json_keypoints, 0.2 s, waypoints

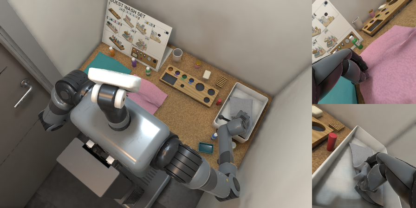R 542 -325 25, 0 0 -100, 99 -10 0, 46, tips 17 20 123, 27 80 125, 6 85 125, -15 79 121. L 349 279 18, 0 0 -100, -100 2 0, 8, tips 17 -35 123, 24 -58 124, 6 -61 124, -13 -55 121. Base. Camera -70 -226 1408, 29 22 -93, 60 -80 0
{"right": {"points": [541.9, -324.5, 145.3, 509.6, -321.5, 25.2, 575.1, -328.3, 25.5], "thumb": [17.1, 20.1, 122.9], "index": [26.6, 80.5, 125.0], "middle": [5.6, 84.6, 124.5], "ring": [-15.4, 78.9, 121.5]}, "left": {"points": [349.2, 278.4, 137.9, 334.8, 278.9, 17.9, 362.5, 278.4, 17.8], "thumb": [17.3, -35.3, 122.9], "index": [24.5, -57.8, 123.7], "middle": [5.6, -61.1, 124.2], "ring": [-13.3, -55.0, 120.9]}, "base": [0.0, 0.0, 0.000]}

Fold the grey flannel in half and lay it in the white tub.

{"right": {"points": [541.8, -324.3, 142.8, 509.1, -321.2, 22.9, 573.3, -328.0, 22.6], "thumb": [16.9, 20.3, 123.1], "index": [26.6, 78.9, 125.0], "middle": [5.6, 82.4, 124.6], "ring": [-15.5, 75.9, 121.5]}, "left": {"points": [348.6, 278.7, 135.0, 332.5, 279.1, 15.2, 362.5, 278.6, 14.9], "thumb": [16.9, -33.6, 123.0], "index": [24.5, -59.2, 124.2], "middle": [5.6, -60.3, 124.3], "ring": [-13.6, -55.4, 120.9]}}
